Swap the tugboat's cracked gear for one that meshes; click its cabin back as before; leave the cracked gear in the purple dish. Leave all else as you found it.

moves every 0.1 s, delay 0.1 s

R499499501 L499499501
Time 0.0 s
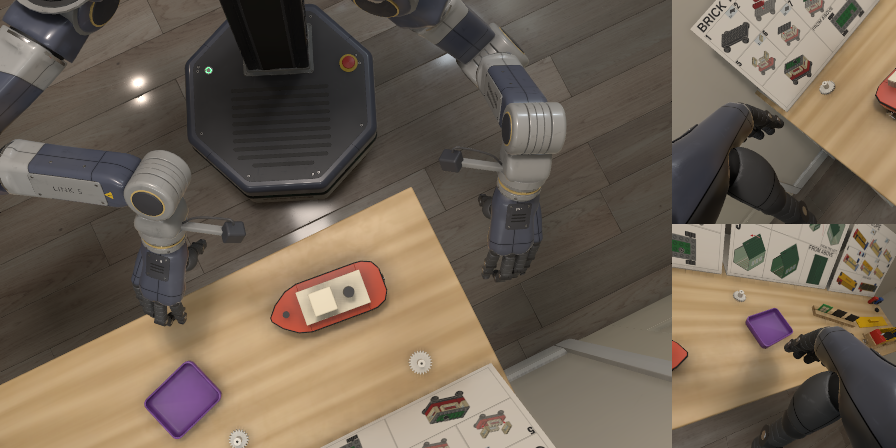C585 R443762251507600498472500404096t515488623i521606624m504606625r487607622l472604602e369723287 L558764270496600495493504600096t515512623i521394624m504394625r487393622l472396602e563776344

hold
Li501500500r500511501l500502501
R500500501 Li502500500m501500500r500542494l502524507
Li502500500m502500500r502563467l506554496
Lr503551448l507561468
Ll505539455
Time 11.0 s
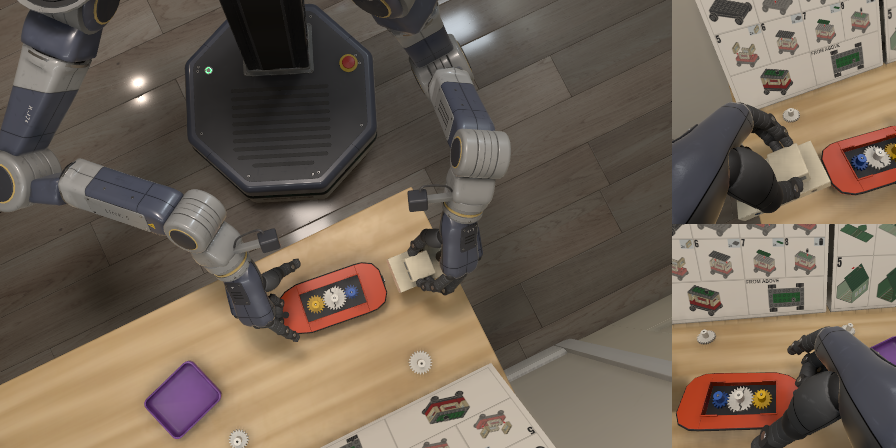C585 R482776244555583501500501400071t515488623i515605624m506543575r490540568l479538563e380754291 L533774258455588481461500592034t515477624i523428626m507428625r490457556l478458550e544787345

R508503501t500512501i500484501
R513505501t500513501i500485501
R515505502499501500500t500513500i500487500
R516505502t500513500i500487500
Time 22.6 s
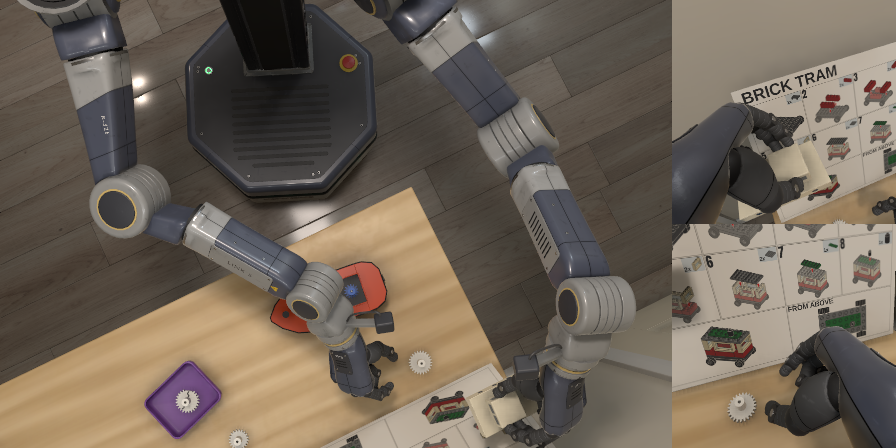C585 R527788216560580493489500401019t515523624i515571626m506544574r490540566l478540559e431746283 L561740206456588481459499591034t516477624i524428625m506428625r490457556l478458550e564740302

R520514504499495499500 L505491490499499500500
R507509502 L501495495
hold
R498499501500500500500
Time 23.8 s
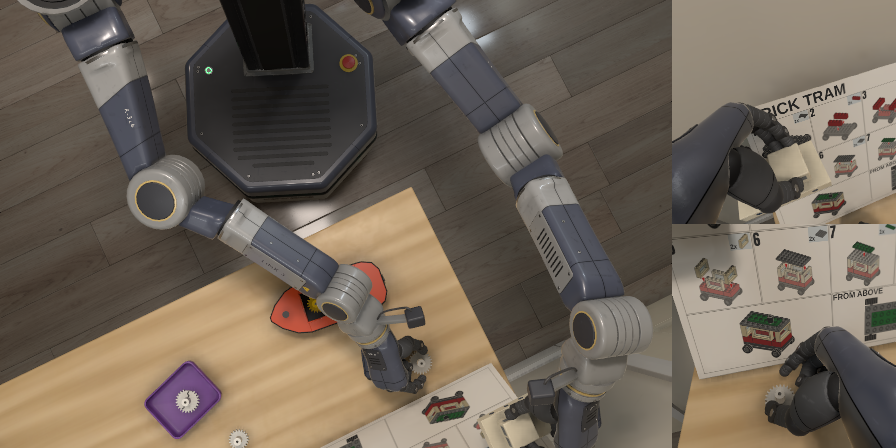C585 R535793217561579497495500400019t515523624i515571626m506544574r490540566l478540559e437746285 L563738201456587479458500591034t516477624i524428625m506428625r490457556l478458550e563736300

hold
R498504501t500505500i500494499
R498509501500500499500
R499510502
R499507502t500502499i501496499
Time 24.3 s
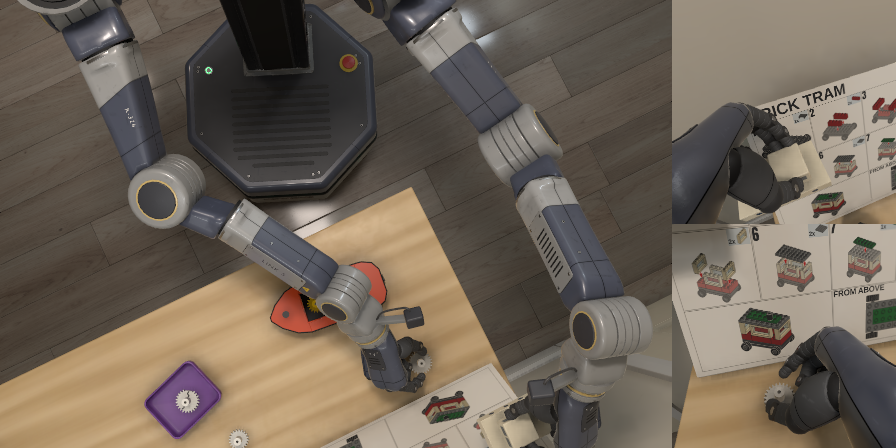C585 R535796217562579497495500400012t515528624i515566625m506544574r490540566l478540559e437748286 L563738201456587479458500591034t516477624i524428625m506428625r490457556l478458550e563736300

R499505502t500501500i500499500
R499503501t500503499i500497499m500500499
R499501501t501507498i501493498m500500497r500500497l501500498
Rt500498501i500502501m499500500r500500501l501500500
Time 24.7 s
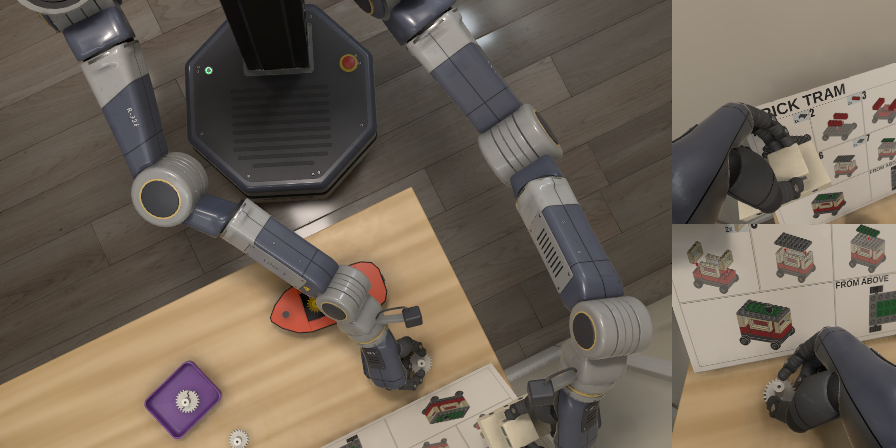C585 R535798217562579497495500400009t515530624i515563624m506544574r490540566l478540559e438748286 L563738201456587479458500591034t516477624i524428625m506428625r490457556l478458550e563736300

Rt500501500i500499500m500500501r501500500
Rt500505499i500496499m500500498r500500498l500500498
Rt500499501i500501501m500500501r500500501l500500501
Rr500500501
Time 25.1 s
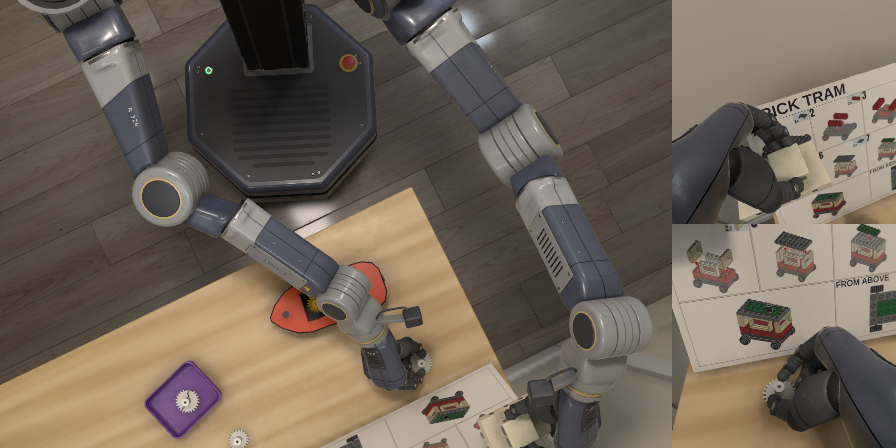C585 R535798217562579497495500400003t516534623i516560624m506544572r490540564l479540558e438748286 L563738201456587479458500591034t516477624i524428625m506428625r490457556l478458550e563736300

R498499502t499495501i499505501l500500502
Rt500498500
R498499502
hold
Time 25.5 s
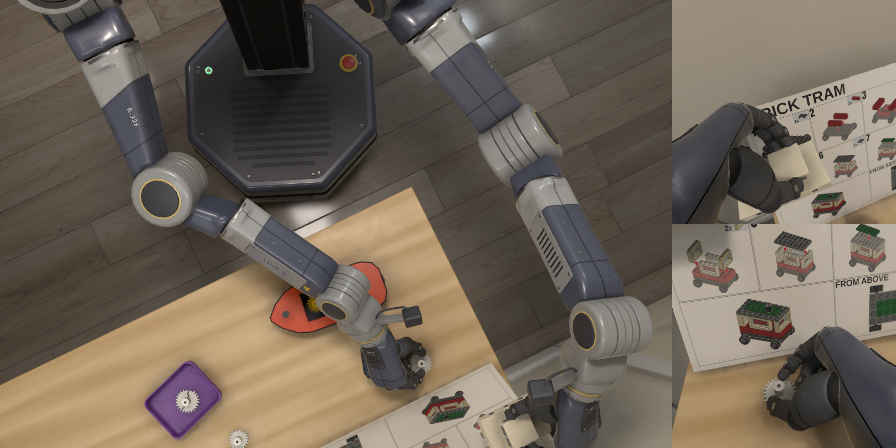C585 R535798217562579497495500400010t515529624i515565625m506544574r490540566l478539560e437748286 L563738201456587479458500591034t516477624i524428625m506428625r490457556l478458550e563736300

hold
Rt500504500i500497500
Rt500505500i500496500
Rt500505500i501496500
Rt500504500i501495500
Rt500504500i501496500
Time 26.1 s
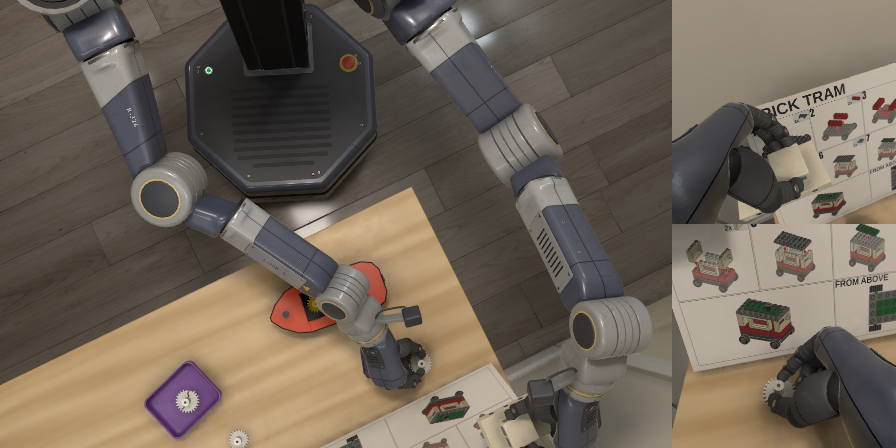C585 R535798217562579497495500400003t515534624i516561625m506544574r490540566l478539560e437748286 L563738201456587479458500591034t516477624i524428625m506428625r490457556l478458550e563736300

Rt500504500i500497500
Rt500504499i500496499
Rt501508497i501492497m500500497r500500498l501500498
Rt501512495i502487495r500500497
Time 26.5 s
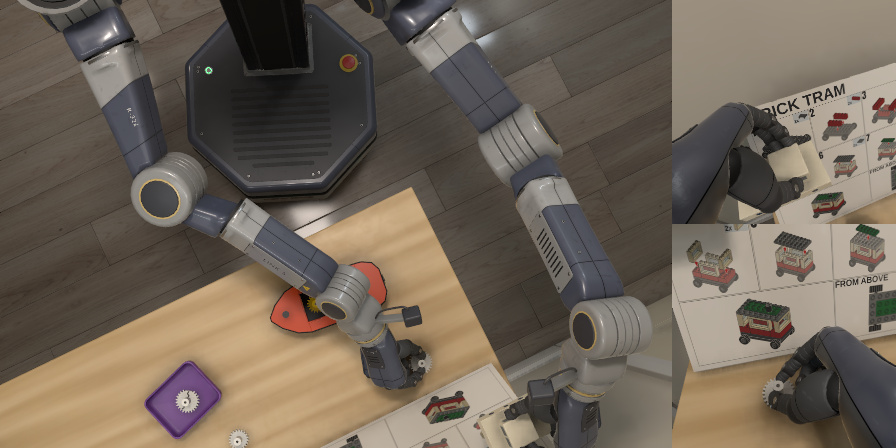C585 R535798217562579497495500400001t515535625i516559626m506544574r490540566l479539559e437748286 L563738201456587479458500591034t516477624i524428625m506428625r490457556l478458550e563736300

Rm500500497l501500497
Rt501513496i502488496m500500497r500500497
Rm500500497r500500497l500500498
Rm500500497r500500497l500500498
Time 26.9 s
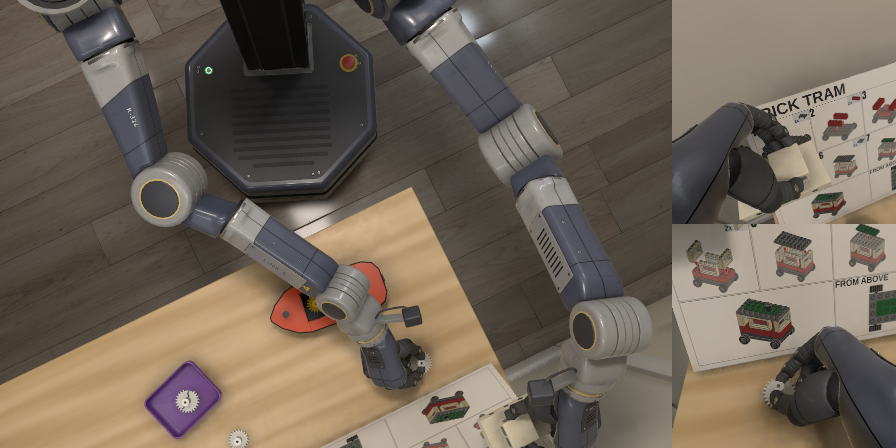C585 R535798217562579497495500400000t514537624i516559625m506544570r490540562l479540556e437748286 L563738201456587479458500591034t516477624i524428625m506428625r490457556l478458550e563736300

Rm500500497r500500497l500500498 Lt503468489i498517495m499515496
hold
Rt503511497m500500497r500501497l500501498
hold
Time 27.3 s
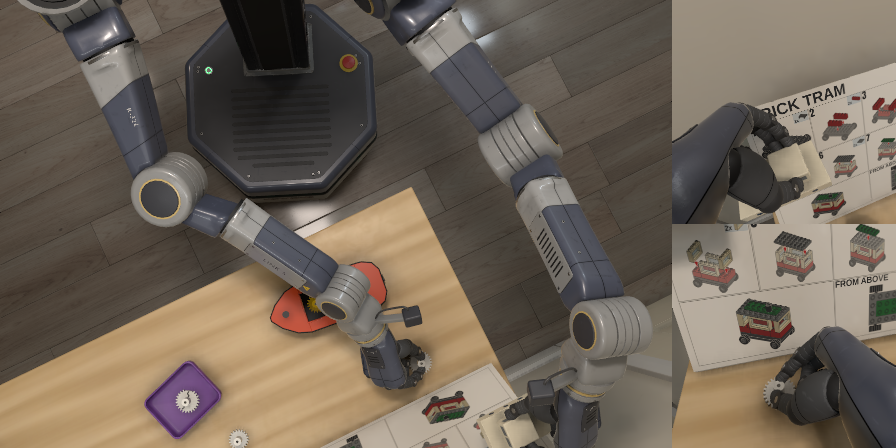C585 R535798217562579497495500400000t514537624i516559625m506544567r491540559l479540554e437748286 L563738201456587479458500591034t515477624i523428625m506428626r490457556l478458550e563736300

R497498502t503511496m500500497l500501498
R491490506500499500500r499501499l500501498
R484481511500498500500
R475472516500497500500m500501499r499501499l500501499
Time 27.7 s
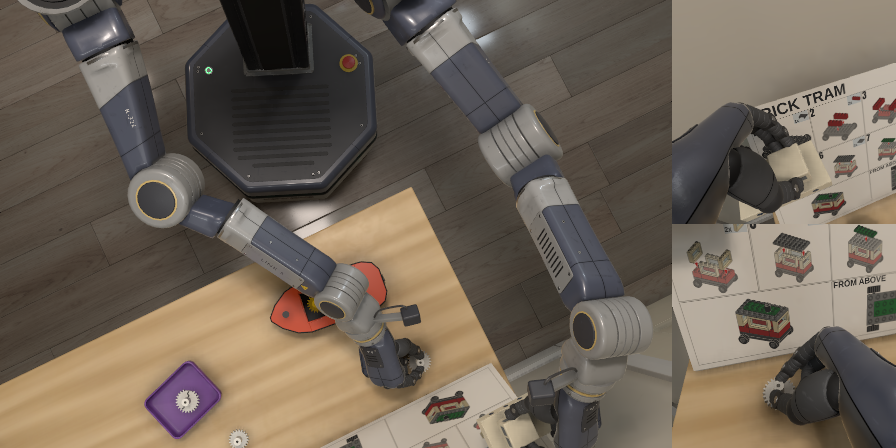C585 R533796219561579497496500400000t515537624i516559625m506544564r490541557l478541552e431749284 L563738201456587479458500591034t515477624i523428625m506428626r490457556l478458550e563736300

R468469521501497500500e456501491
R464469524501496500500e454501494
R463472525501496500500e456502498 L499499502
R462479528501496500500e457505503
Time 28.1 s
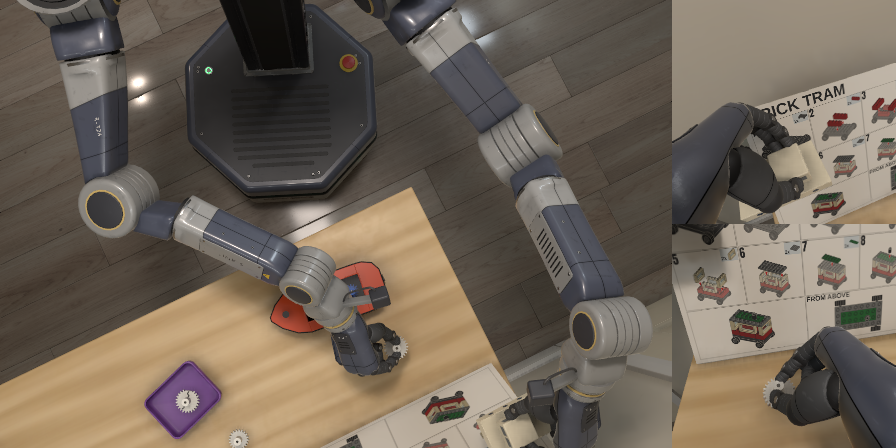C585 R519783227562579500501500400000t515537624i516559625m506545563r490542556l478542551e411751282 L562738201456587480458500591034t515477624i523428625m506428626r490457556l478458550e563736301

R461487531501495500500e457508507
R462499532501495500500e458513513
R465510531501496500500e462517518
R474515524501496500500
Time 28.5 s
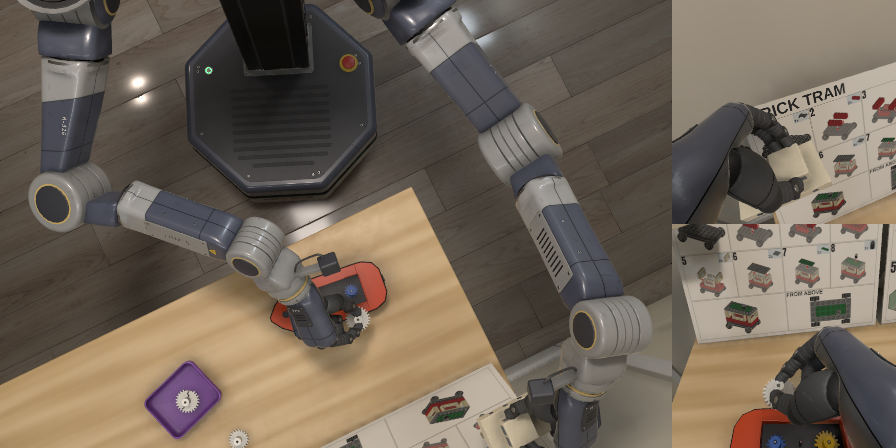C585 R503779240562579504506501400000t515537624i516559625m506545563r490542556l478542551e393756287 L562738201456587480458500591034t515477624i523428625m506428626r490457556l478458550e563736301

R483516516
R492510509
R498503504500499500500
hold
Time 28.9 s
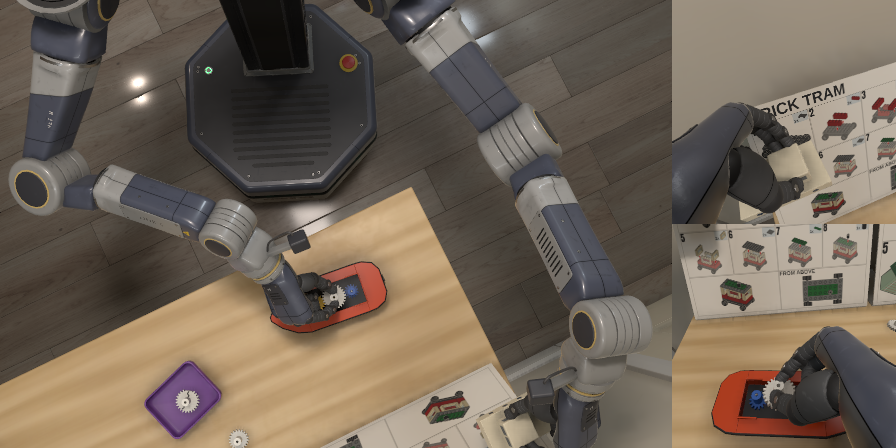C585 R497785246562578507509501400000t515537624i516559625m506545563r490542556l478542551e388760291 L563738201456587480458500591034t515477624i523428625m506428626r490457556l478458550e563736301

hold
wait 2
R499500500
hold
R499500500
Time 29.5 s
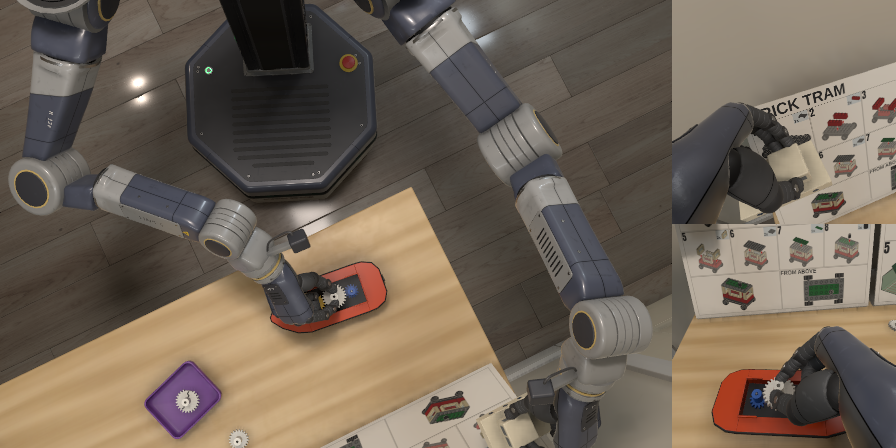C585 R497785246561579507510501400000t515537624i516559625m506545563r490542556l478542551e388760291 L563738201456587479458500591034t515477624i523428625m506428626r490457556l478458550e563736301

hold
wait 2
Rt503511497r500501499
R500500501498498500500
R500501501 Lt502468489m500515494
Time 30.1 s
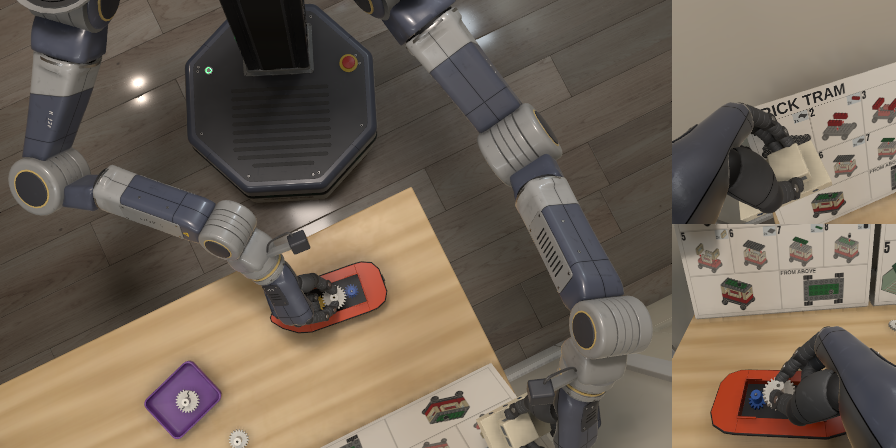C585 R497785245561579507511500401000t515536624i516558625m506545563r490543556l478542551e388760291 L563738201456587479458500591034t515477624i523428625m506428626r490457556l478458550e563736301

R499502501
R499502501
R499503501
R499504501
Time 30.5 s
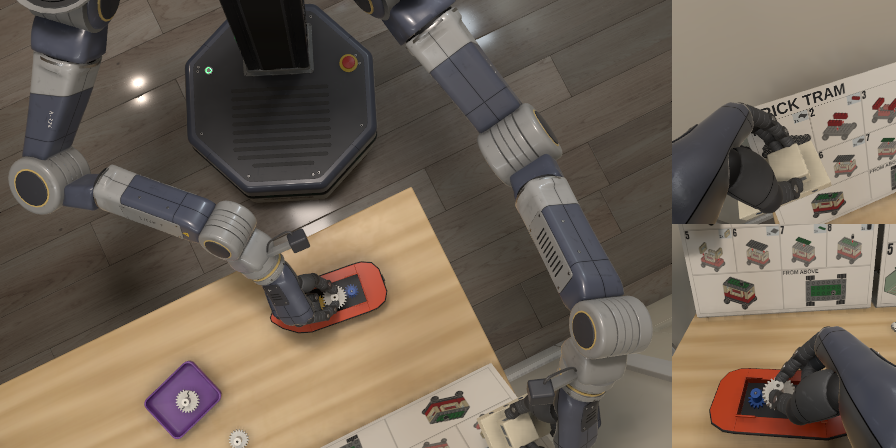C585 R497787245561579507511499401000t516536624i516558625m506545563r490543556l478542551e388761292 L563738201456587479458500591034t515477624i524429625m507428626r490457556l478458550e563736301

R499504501
R499505501
R499505501
R499505501
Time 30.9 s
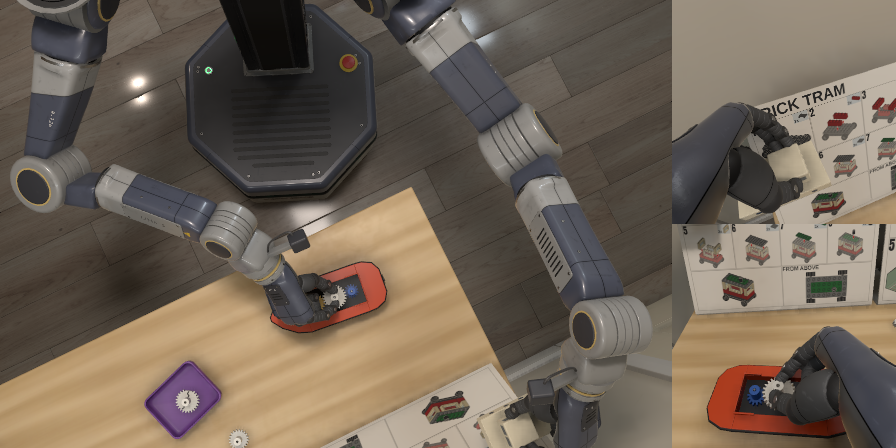C585 R497789245561579507511500401000t516536624i516558625m506545563r490543556l478542551e388762292 L563738201456587479458500591034t515477624i524429625m507428626r490457556l478458550e563736301

R499505501
R499505501
R499504501
R499503501
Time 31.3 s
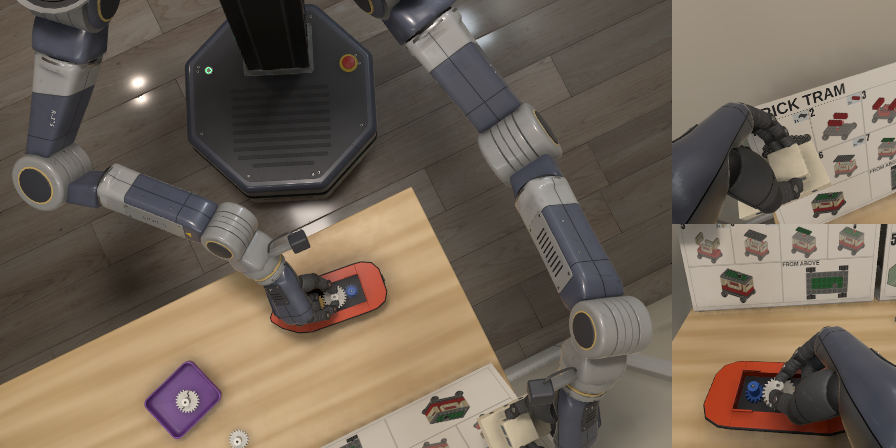C585 R497791245561579507511499401000t516536624i516558625m506545563r490543556l478542551e388763293 L563738201456587479458500591034t515477624i524429625m507428626r490457556l478458550e563736301

R499503501e499499499
R500502501
hold
hold
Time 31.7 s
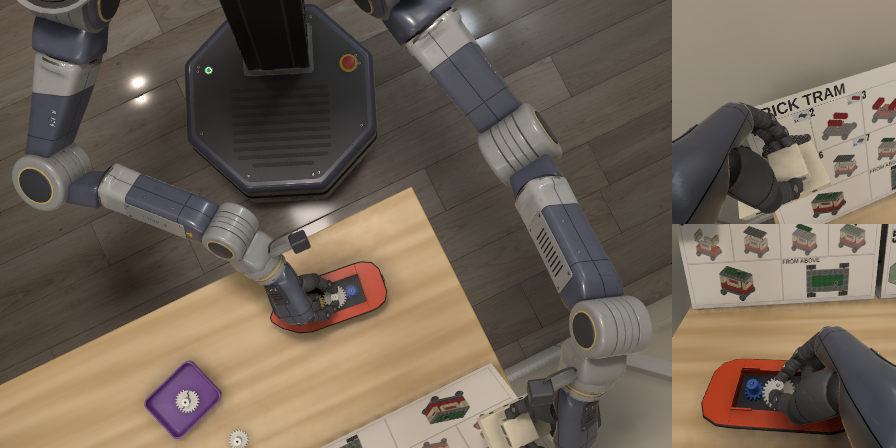C585 R497792245561579507511499401000t516536624i516558625m506545563r490543556l478542551e388763293 L562738201456587479458500591034t515477624i524429625m507428626r490457556l478458550e563736301

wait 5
R500499502t501506498i500494498
Rt500499500i500499500 Lt504468489
R500499501t500498500i500501500
R499498501t500497500i500503500
R499493501t501497500i500504500
